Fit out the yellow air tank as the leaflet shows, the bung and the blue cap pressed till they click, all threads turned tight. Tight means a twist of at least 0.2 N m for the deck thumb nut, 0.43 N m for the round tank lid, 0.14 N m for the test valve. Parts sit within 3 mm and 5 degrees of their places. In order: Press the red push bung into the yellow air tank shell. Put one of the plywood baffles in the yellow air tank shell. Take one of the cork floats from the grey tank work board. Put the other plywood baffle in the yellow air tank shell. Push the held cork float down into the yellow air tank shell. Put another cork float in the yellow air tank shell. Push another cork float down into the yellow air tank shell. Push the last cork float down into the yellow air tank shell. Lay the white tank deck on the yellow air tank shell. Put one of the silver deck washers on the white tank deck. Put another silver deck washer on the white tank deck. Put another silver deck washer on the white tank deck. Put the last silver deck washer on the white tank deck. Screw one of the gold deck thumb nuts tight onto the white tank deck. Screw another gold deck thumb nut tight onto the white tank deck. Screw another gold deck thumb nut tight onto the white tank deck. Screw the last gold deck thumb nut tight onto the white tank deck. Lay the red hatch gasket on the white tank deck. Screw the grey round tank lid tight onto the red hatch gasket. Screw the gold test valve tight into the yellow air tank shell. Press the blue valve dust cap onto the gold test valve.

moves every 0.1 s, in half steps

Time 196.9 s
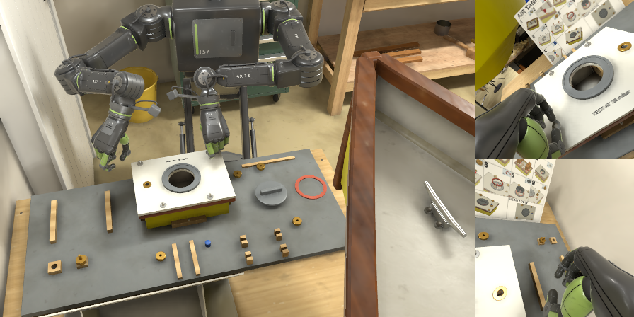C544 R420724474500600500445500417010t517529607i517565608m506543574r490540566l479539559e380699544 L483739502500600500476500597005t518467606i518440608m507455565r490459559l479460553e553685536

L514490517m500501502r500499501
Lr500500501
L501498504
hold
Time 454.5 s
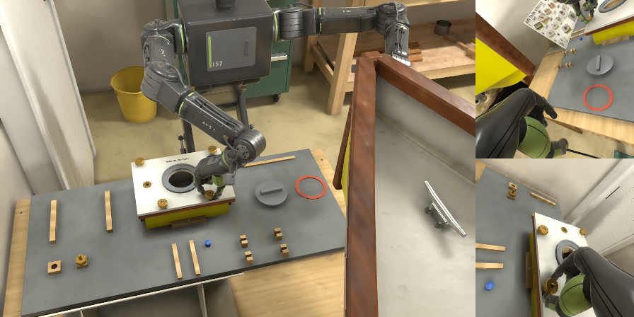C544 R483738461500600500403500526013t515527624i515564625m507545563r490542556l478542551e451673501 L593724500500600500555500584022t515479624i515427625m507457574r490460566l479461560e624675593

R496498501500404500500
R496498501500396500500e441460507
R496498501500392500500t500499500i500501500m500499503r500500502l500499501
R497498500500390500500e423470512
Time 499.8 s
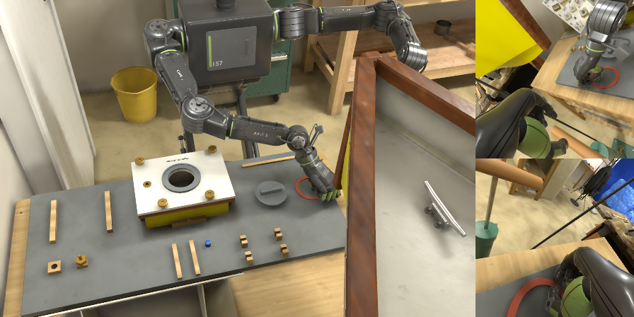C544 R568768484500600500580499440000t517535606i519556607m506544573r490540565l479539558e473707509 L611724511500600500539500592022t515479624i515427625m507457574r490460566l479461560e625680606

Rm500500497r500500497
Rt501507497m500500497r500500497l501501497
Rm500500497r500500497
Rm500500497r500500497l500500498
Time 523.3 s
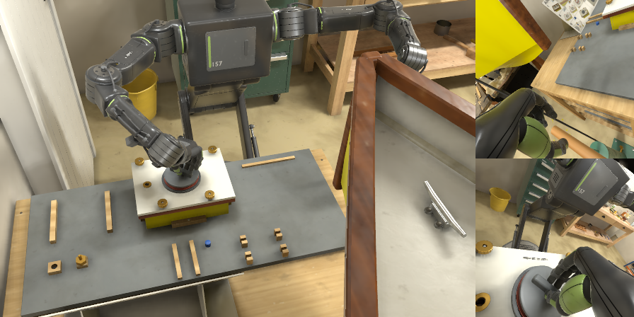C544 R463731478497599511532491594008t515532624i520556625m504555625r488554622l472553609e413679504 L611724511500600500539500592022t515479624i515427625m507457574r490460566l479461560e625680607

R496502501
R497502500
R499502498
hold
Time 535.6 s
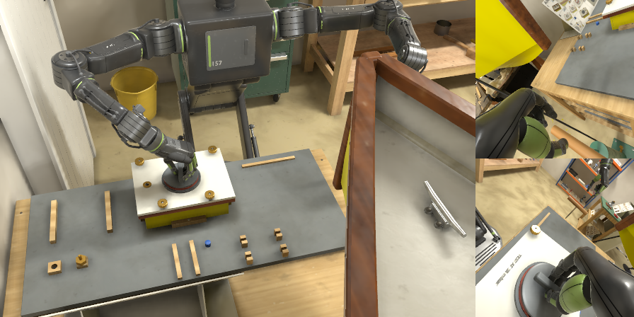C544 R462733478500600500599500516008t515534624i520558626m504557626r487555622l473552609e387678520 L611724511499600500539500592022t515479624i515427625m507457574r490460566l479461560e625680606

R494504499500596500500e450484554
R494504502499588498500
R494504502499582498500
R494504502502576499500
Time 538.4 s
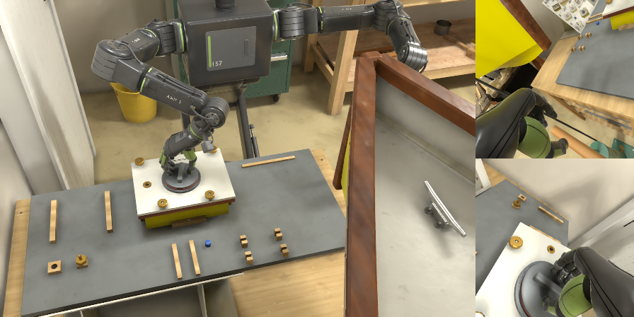C544 R462734479501600500400501497035t515522625i521575625m504570625r488571622l472572609e422661506 L611724511500600500539500592022t515479624i515427625m507457574r490460566l479461560e625680606

Rt500504500i500501501m500499500
Rt501510498i500499500m500497500
Rt501516496i500496499m500496499
Rt500497500i500499500m500501500
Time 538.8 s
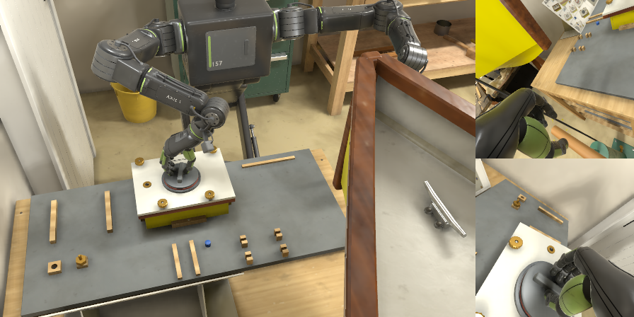C544 R462734479500600500400500497022t516533623i521572625m504567625r488571622l472573609e422661506 L611724511500600500539500592022t515479624i515427625m507457574r490460566l479461560e625680606

Ri500497500
R498494501t499490502i500497501
R498486501500500500500t500496501e505486504
R498478501500492500500t500499500i500499500e507468510
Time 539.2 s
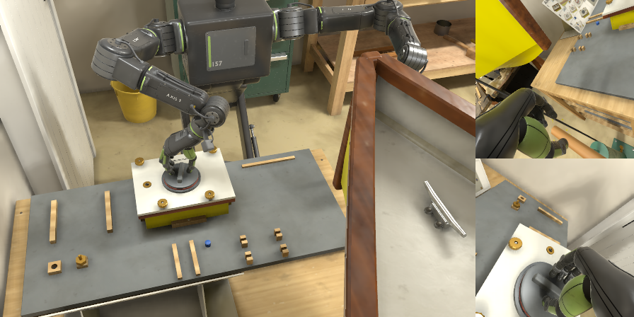C544 R462732478500600500400500497032t515523625i521569626m504570625r488571622l472573609e422660506 L611724511500600500539500592022t515479624i515427625m507457574r490460566l479461560e625680606

R497474502500482500500e500466514
R497480502500468500500i500501500
R496490501500456500500i500501500
R497496500500434500500
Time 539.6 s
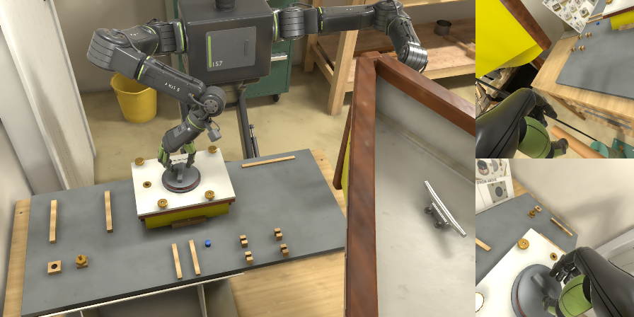C544 R462729478500600500405500469032t515523624i521570626m504570625r488571622l472573609e420655509 L611724511499600500539500592022t515479624i515427625m507457574r490460566l479461560e625680607

R496498501500412500500
R496496501499398498500
R497496502499392498500
R498498501500388500500
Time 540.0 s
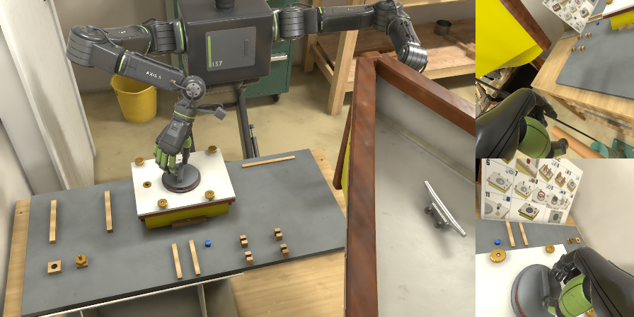C544 R461729478500600501454501411032t515523624i521570625m504570625r488571622l472573609e404656515 L611724511499600500539500592022t515479624i515427625m507457574r490460566l479461560e625680606

R498500501500388500500e401532554
R497498500499394498500
R498498501499400498500
R497498500499408498500e441534548
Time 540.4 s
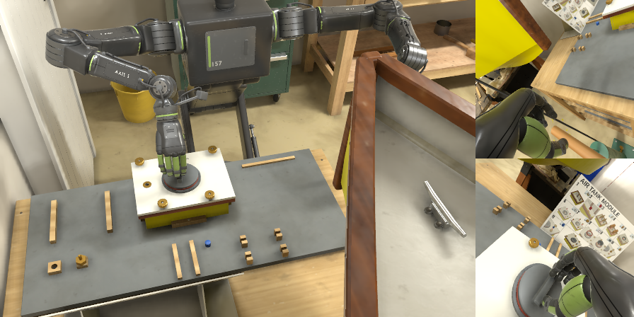C544 R462729478500600500530501405032t515523624i521570625m504570625r488571622l472573609e385665526 L611724511500600500539500592022t515479624i515427625m507457574r490460566l479461560e625680606

R497498500499418498500
R499498498499426498500
R500498500500428500500e482530510
R500498500500428500500e492534499
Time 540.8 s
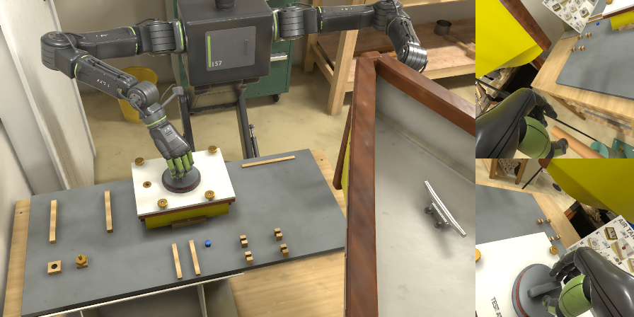C544 R462729478499600500576500435032t515523624i521570625m504570625r488571622l472573609e379670532 L611724511500600500539500592022t515479624i515427625m507457574r490460566l479461560e625680606

R498498501502426499500e498542490
R497498500500426500500e506540481
R498498501499430498500
R501502502499438498500
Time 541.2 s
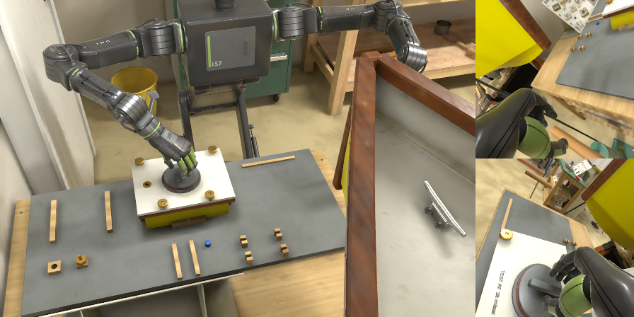C544 R462729478500600500598500482032t515523624i521570625m504570625r488571622l472573609e380677528 L611724511500600500539500592022t515479624i515427625m507457574r490460566l479461560e625680606

R500512503500454500500
R500520503500468500500t500505500i500495500m500495500r500495500l500495500
R500520503500484500500
R498516501i500494500m500495500r500495500l500495500
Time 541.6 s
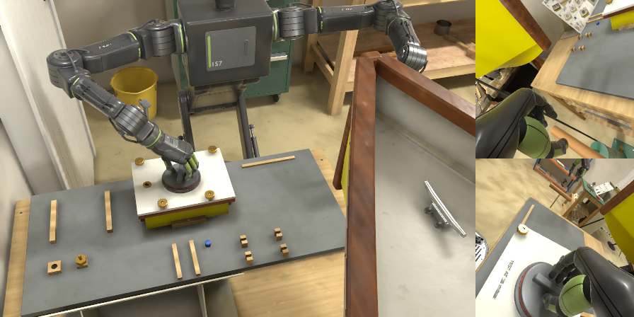C544 R462733478500600500600500502024t515527624i521566626m504566625r488567622l472568609e383680524 L611724511500600500539500592022t515479624i515427625m507457574r490460566l479461560e625680606

Rt500504500i500494500m500495500r500495500l501494500
Rt500504500i500494500m500495500r500495500l501494500
R500500503t500504500i500494500m500495500r500495500l500494500
Rt500504500i500498500m500495500r500495500l500495500
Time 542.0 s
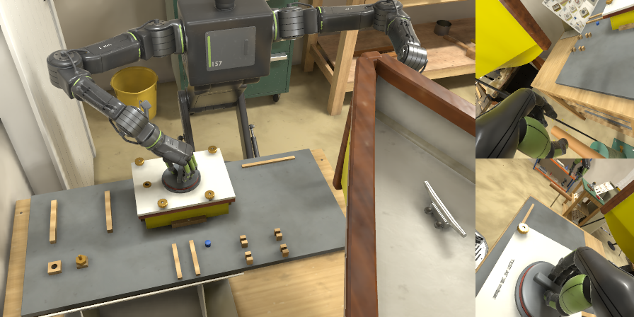C544 R462734478500600500600500502013t515532624i521560626m504560625r488561622l472561609e383680524 L611724511500600500539500592022t515479624i515427625m507457574r490460566l479461560e625680606

Rt500504500i500500499m500495500r500495500l500494500
Rt500504500m500500499r500495500l500494500
Rt500506499i500494499m500498499r500494500l500496500
Rt501514495i499490498m500496498r500497499
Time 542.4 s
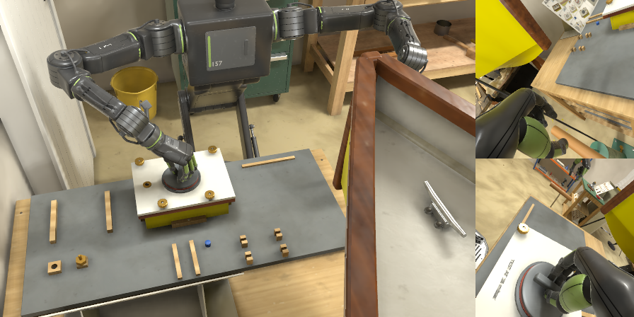C544 R462734478500600500600500502011t515533625i521559626m504559625r487557623l472555610e383680524 L611724511500600500539500592022t515479624i515427625m507457574r490460566l479461560e625680606

R496500501500506500500t502521491i499486496m500493497r501495498
R496500501500528500500t502521491i499487495r501494498
R496500501500552500500t502522491i499486495m501493497r501495498l500499500
R494500502500568500500t502522492
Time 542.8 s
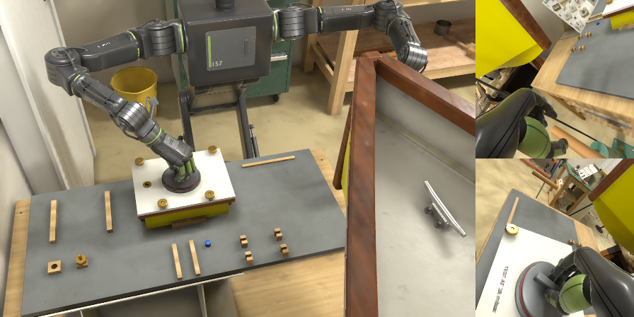C544 R462734478500600500597500476009t515535624i521558626m504558625r488557622l472554610e380680527 L611724511500600500539500592022t515479624i515427625m507457574r490460566l479461560e625680606

R494500502499574498500e479486529
R494502502499574498500
R494502502500574500500
R494502502501574502500
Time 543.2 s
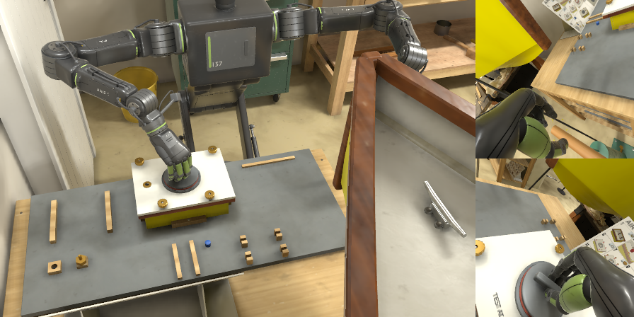C544 R462734478500600500571500429009t516535624i521559626m504558625r488557622l472553610e377677531 L611724511499600500539500592022t515479624i515427625m507457574r490460566l479461560e625680606

R496502501500576500500
R495502503500582500500
R495502503500590500500
R497502502500600500500
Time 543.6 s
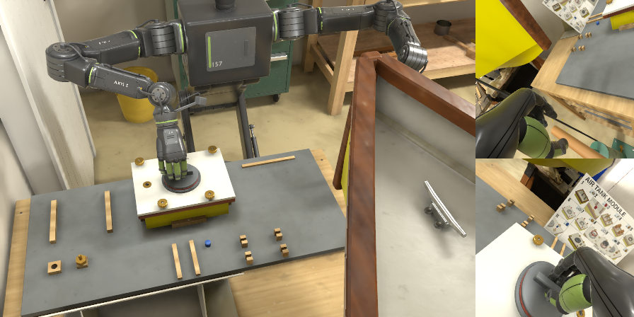C544 R462734478501600500515500401009t516535624i521558626m504558625r488557622l472553610e382675526 L611724511500600500539500592022t515479624i515427625m507457574r490460566l479461560e625680606

R497502502500610500500
R497502502501616502500e600476426
R497502502501620502500
R497502502501620502500e604472447
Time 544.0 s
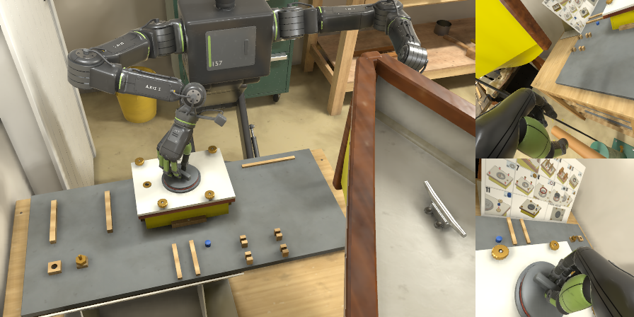C544 R462734478501600500435500424009t516534624i521558626m504557625r488556622l472553610e401671511 L611724511500600500539500592022t515479624i515427625m507457574r490460566l479461560e625680606

R498502504501618502500e603450465
R498502504500612500500t501522492m500494499r500496498e596444480
R497502502500594500500e568464489
R497500502500566500500t500513496i500492497m500497499r500498499e547478494
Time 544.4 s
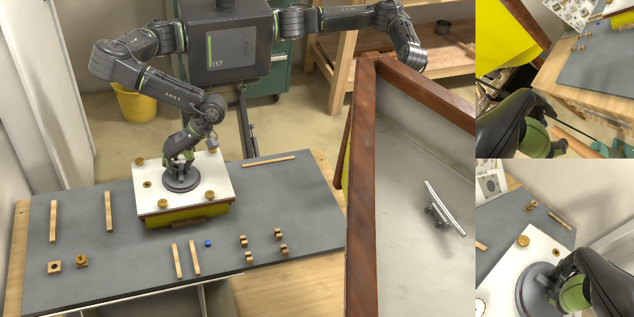C544 R462734478500600499401500488009t515534624i521557626m504557626r488556622l472553610e419662507 L611724511500600500539500592022t515479624i515427625m507457574r490460566l479461560e625680606

R497500502500534500500t500503499i500499500m500500499r501500500
Rt500499500i500502500m500502499r501502500l500502500
Rt501497500i500504500m500504500r500503500l500504500
Rt501494500i500510500m500508500r500506499l500511500
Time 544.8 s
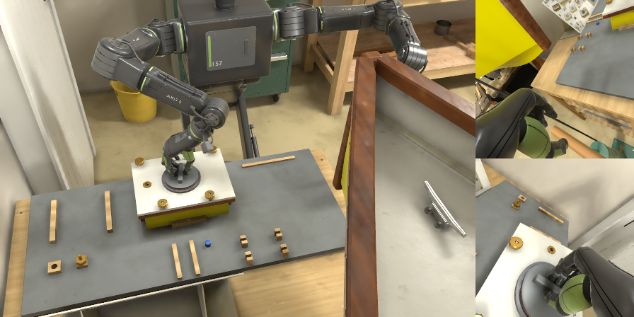C544 R461734478500600499400500497013t515531625i521559626m504560625r488559622l472555609e422660506 L611724511500600500539500592022t515479624i515427625m507457574r490460566l479461560e625680606

Rt500489499i500512499m500511500r500511500l500516500
Rt500489500i500510500m500508500r500510500
Rt500495500i500506500l500508500
Rt500501500i500501500
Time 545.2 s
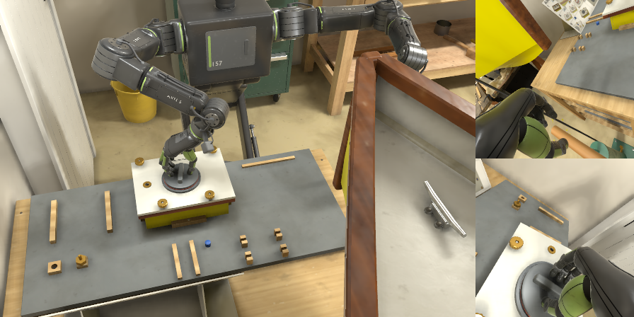C544 R462735478500600499400500497034t515522624i521571625m504570625r488570622l472572610e422660506 L611724511500600500539500592022t515479624i515427625m507457574r490460566l479461560e625680606

hold
R498496501i500499500
R498488501
R498480501500496500500
R497476502500486500500
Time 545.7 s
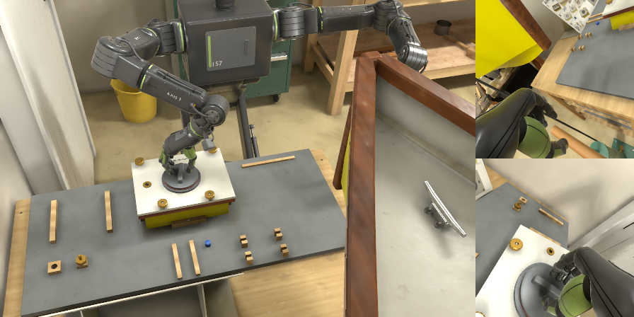C544 R462732478500600500400500495032t515523624i521570625m504570625r488570622l472572610e422659507 L611724511500600500539500592022t515479624i515427625m507457574r490460566l479461560e625680606

R497478502500474500500
R497486502500460500500
R498496501500444500500e478486513
R497500500500422500500
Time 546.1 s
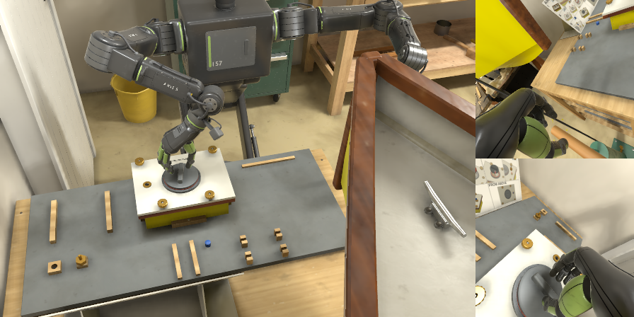C544 R462730478500600500408500460032t515523624i521570625m504570625r488570622l472572610e418656509 L611724511499600500539500592022t515479624i515427625m507457574r490460566l479461560e625680607

R496498501500402500500
R496498501500392500500e417504535
R496498501500392500500
R498498501500390500500e400526552
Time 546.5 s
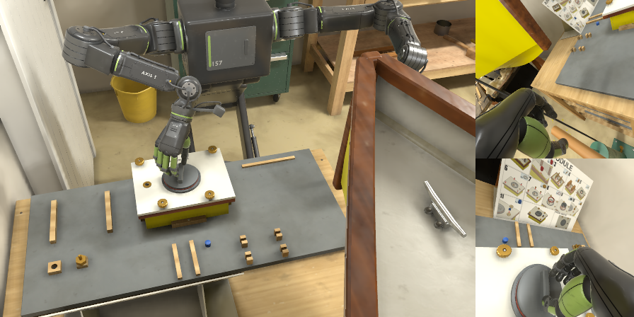C544 R461730478500600501466500406032t515523624i521570625m504570625r488570622l472572610e401657516 L611724511499600500539500592022t515479624i515427625m507457574r490460566l479461560e625680606

R498500501500390500500
R498498501499398498500e416538558
R498498501499406498500
R497498500499414498500
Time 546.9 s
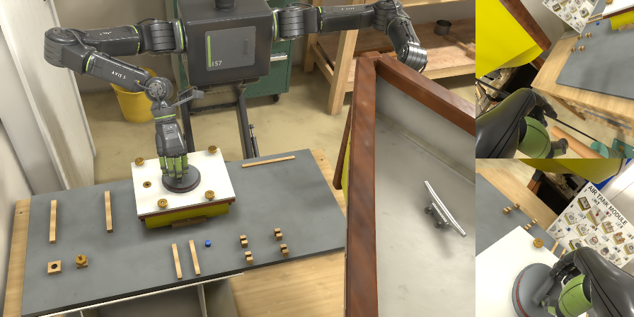C544 R461730478499600500539500408032t515523624i521570625m504570625r488570622l472572610e383665528 L611724511500600500539500592022t515479624i515427625m507457574r490460566l479461560e625680606

R497498500500424500500
R497498500502428499500
R500498500500430497500e487530506
R500498500499428498500e492544496
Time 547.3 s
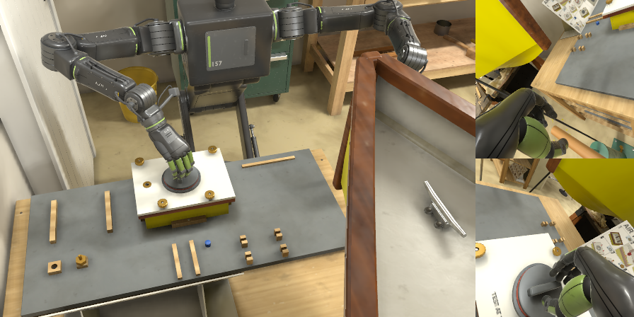C544 R462730478500600500581500442032t515523624i521570625m504570625r488570622l472572610e378671532 L611724511500600500539500592022t515479624i515427625m507457574r490460566l479461560e625680606

R498498501500428500500e500548486
R498498501500430500500
R500500500500434500500
R501506502499446498500
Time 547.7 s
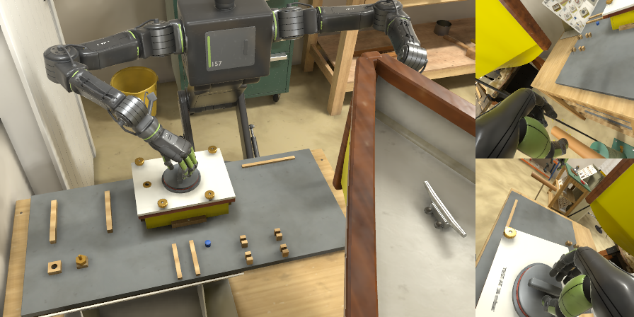C544 R462730478500600500599500488032t515523624i521570625m504570625r488570622l472572610e380678527 L611724510500600500539500592022t515479624i515427625m507457574r490460566l479461560e625680606

R500518503499460498500t500502500i500498500m500498500r499498500l500498500
R497522502500476500500t500504500i500496500m500495500r499495500l500495500
R498518501i500496500r500495500
R500510503t499504500i500496500m500495500r500495500l500494500
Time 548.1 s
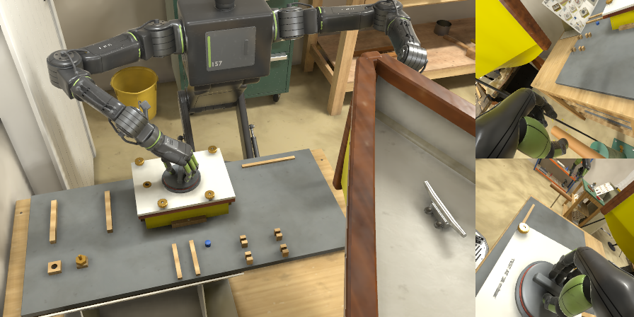C544 R462734478500600500600500503024t516527624i521566625m504565625r487566622l472568610e383680524 L611724511500600500539500592022t515479624i515427625m507457574r490460566l479461560e625680606

R498504501t499503500i500496500m500495500r500495500l500494500
Rt500503500i500495500m500495500r500495500l501494499
R498500501t500504500i500495500m500495500r500495500l501493499
Rt500504500i500495500m500498500r500495500l500494500
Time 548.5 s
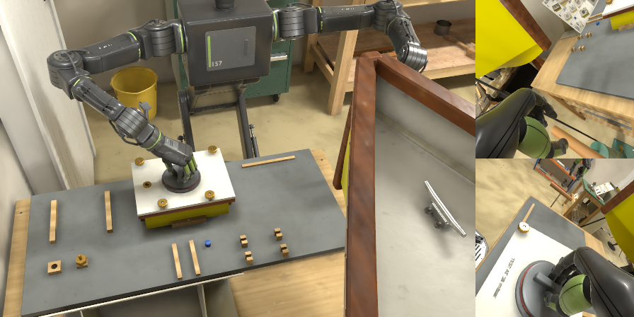C544 R462735478500600500600500503016t515530624i521561625m504560626r487560622l473559609e383680524 L611724511500600500539500592022t515479624i515427625m507457574r490460566l479461560e625680606

Rt500504500i500495500m500501500r500499500
Rt500504500i500500499m500501500l500495500
Rt500504500i500501500
Rt500506498i500495499m500497499r500498499l501500500
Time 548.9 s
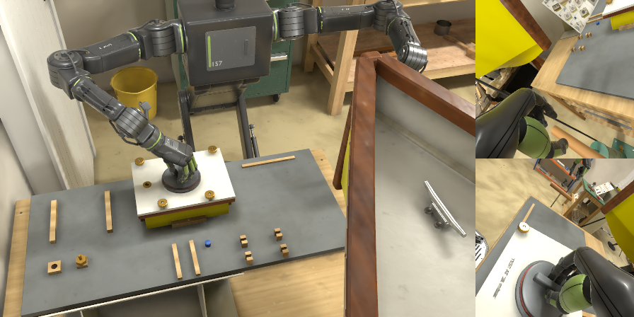C544 R462734478500600500600500503012t515534624i521561626m504561626r487560622l472554609e383680524 L611724511500600500539500592022t515479624i515427625m507457574r490460566l479461560e625680606

R497500502500516500500t502520492i499485495m500493497r501496498
R497502502498540501500t505535482i498476490m500488495r501493497
R495502503498560501500t507544473i498473486m501486493r501492497
R495500503500570500500i496474487
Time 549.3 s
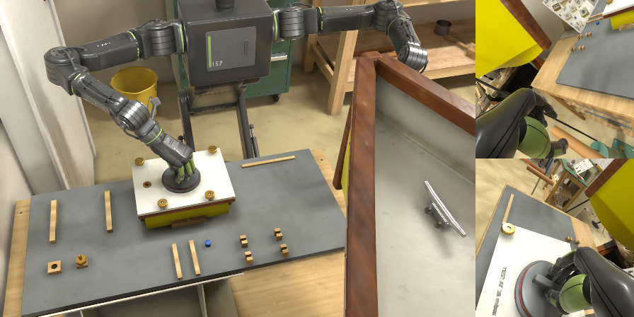C544 R462735478500600500596500471008t515536624i524557625m505559625r488560622l473556609e380680528 L611724511499600500539500592022t515479624i515427625m507457574r490460566l479461560e625680606

R493502505500574500500t507544472m500486493l499499500
R495502503500576500500t507543473i497473486
R497502502500576500500i498471485
R496502501500576500500
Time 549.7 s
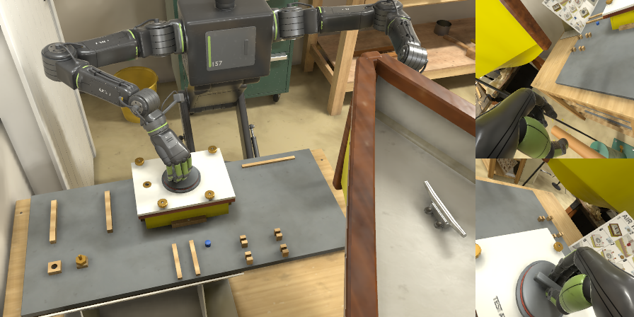C544 R462735478500600500566500425007t515536623i521558625m502559625r487558621l472555609e377678531 L611724511500600500539500592022t515479624i515427625m507457574r490460566l479461560e625680606

R496502501500580500500
R497502502498586501500
R497502502498592501500e548480450
R496502501500598500500
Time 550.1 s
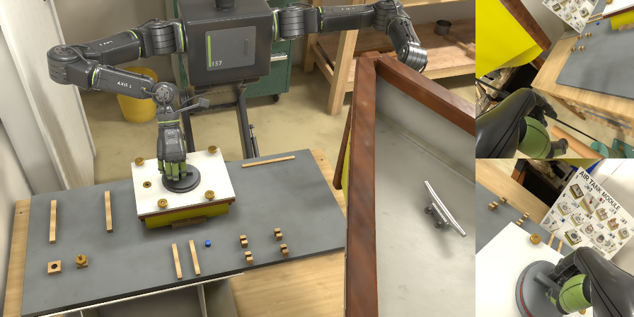C544 R462735478501600500507499400007t515536623i522558625m502558625r488558621l472555609e384676524 L611724511500600500539500592022t515479624i515427625m507457574r490460566l479461560e625680606

R496502501501598502500
R496500501501580502500e569482449
R496500501500558500500
R496500501500542500500
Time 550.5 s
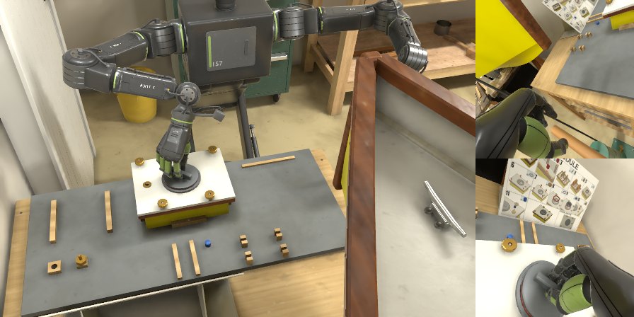C544 R462735478501600499456500410007t515536623i522558625m502558625r488558621l472555609e397673514 L611724511499600500539500592022t515479624i515427625m507457574r490460566l479461560e625680606

R496500501501528502500
R496500501501514502500
hold
hold
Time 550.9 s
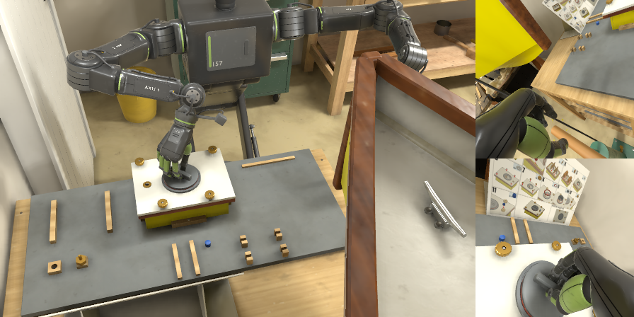C544 R462735478500600500448500415007t515536623i522558625m502558625r488558621l472555609e400673512 L611724511500600500539500592022t515479624i515427625m507457574r490460566l479461560e625680606

R494500502500512500500
R496500501500522500500
R496500501500530500500
R495500503500534500500
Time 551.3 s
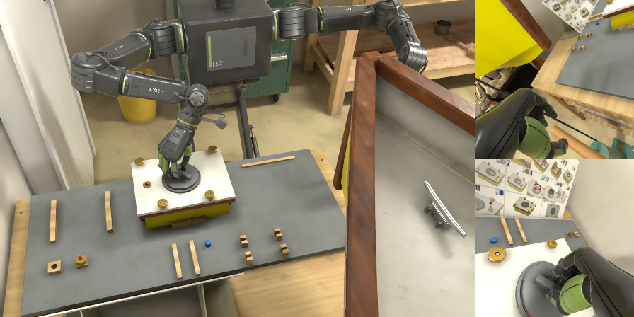C544 R462735478500600499435499424008t513535623i522556625m502559625r487560622l472555609e403673510 L611724511500600500539500592022t515479624i515427625m507457574r490460566l479461560e625680606

R495500503500532500500i498474487e528490488
R495500503501524502500
Rt511545472
R495500506500506500500
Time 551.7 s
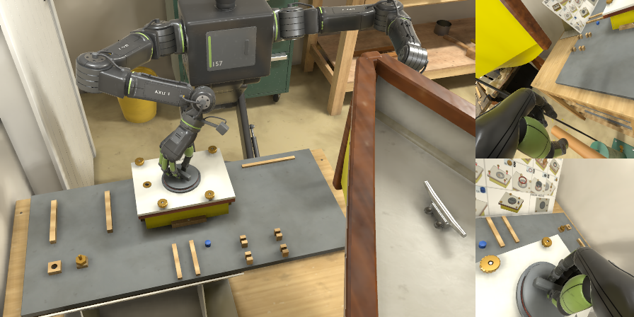C544 R462735478499600499426499433008t511535623i520556625m502559625r487562622l472555609e407671508 L611724511499600500539500592022t515479624i515427625m507457574r490460566l479461560e625680607

hold
hold
hold
R495500506502512499500e512484499
R495500506502520499500e520474498
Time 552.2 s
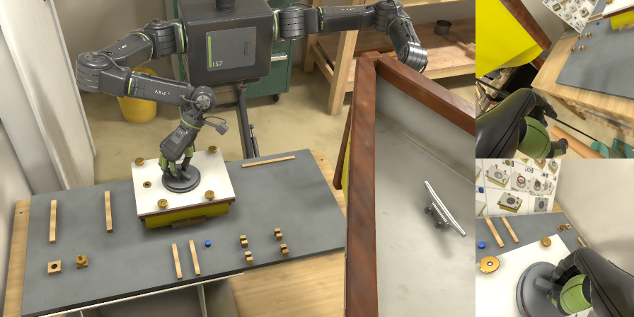C544 R462735478500600499424499435008t511535623i520555625m502560625r487563622l472555609e408670508 L611724511500600500539500592022t515479624i515427625m507457574r490460566l479461560e625680607

R495500506500522500500e522476497
R495500506500520500500t514545472i499477488m502484493r501489496e521486495
Re512494496
R495500506502506499500
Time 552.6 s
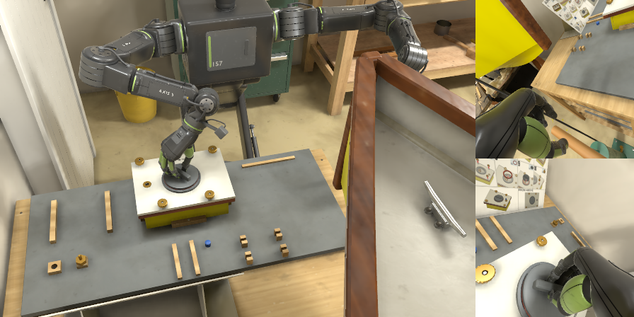C544 R462735478499600499417499444008t510535623i521554625m502560625r488564622l472555609e411666508 L611724511500600500539500592022t515479624i515427625m507457574r490460566l479461560e625680607

hold
hold
R497498502500500500500t516546471r500488495
hold
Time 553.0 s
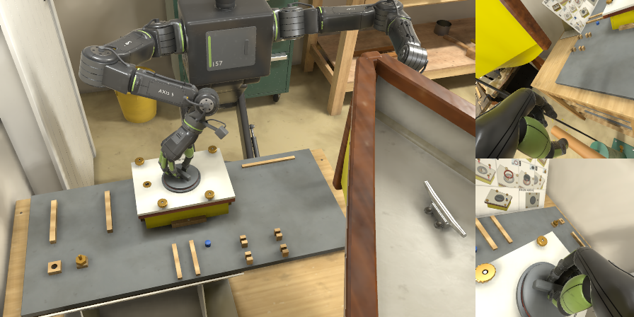C544 R462735478499600499418499443008t510535623i521554625m502560625r487564622l472555609e411666508 L611724511500600500539500592022t515479624i515427625m507457574r490460566l479461560e625680607

hold
R497498502
R498498501500500500500t517546471r500490496
hold
hold
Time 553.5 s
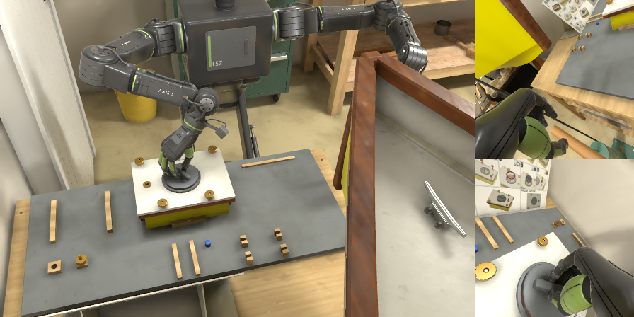C544 R462735478499600499419499442008t511535623i521555625m502560625r487564622l472555609e411666508 L611724511500600500539500592022t515479624i515427625m507457574r490460566l479461560e625680607

hold
Rt513534484i498484493m502488495r501493498
Rt504511497i499495498m501496499r500498499
Rt500499500i501501500m500501500r500501500l500501500
Rt501497500i501503500m499503500r500503500l500504500
